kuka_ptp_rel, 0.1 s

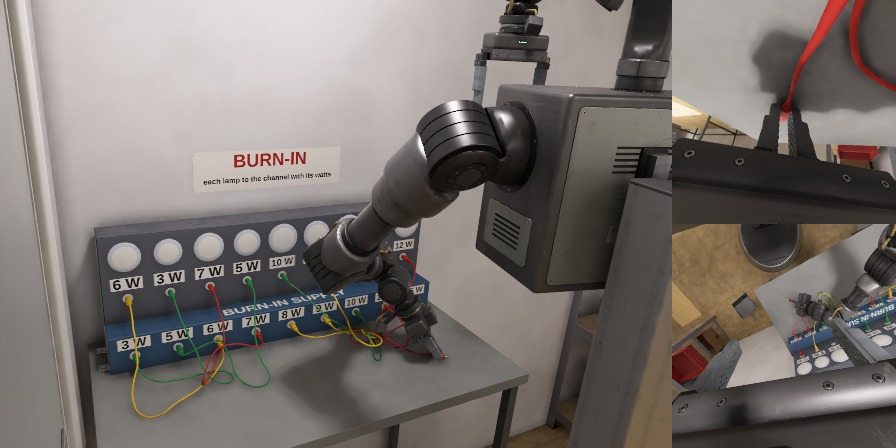R joints 153 -2 -98 103 -56 58 -150, 313 48 634, 0 0 -100, 0 100 0, 110. L joints 39 21 -65 71 -65 -9 8, 421 70 16, -20 -54 -82, 94 -34 0, 12. Torso joints 925. Base. Camera -603 600 712, 92 -23 -32, -23 -97 5

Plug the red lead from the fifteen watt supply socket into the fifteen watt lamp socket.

R: PTP_REL {A1 0.02, A2 -0.07, A3 0.00, A4 -0.07, A5 0.00, A6 0.03, A7 -0.01}
L: PTP_REL {A1 -0.42, A2 1.75, A3 1.88, A4 3.76, A5 -0.46, A6 -1.05, A7 4.09}
L: GRIP(0.0)
